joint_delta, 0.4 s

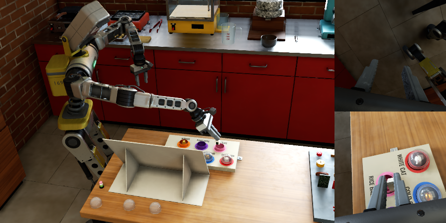R joints 93 33 -120 50 -97 39 45, 705 -362 946, 60 -17 -78, -26 -97 0, 14. L joints 102 52 -107 130 -89 80 22, 330 172 973, 0 0 -100, -82 -57 0, 45. Torso joints 442. Base. Camera 514 -1775 2034, -2 84 -55, 100 -2 -7

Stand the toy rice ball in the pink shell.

R476458492457491478527495 L501500501500501500499500 B500500500
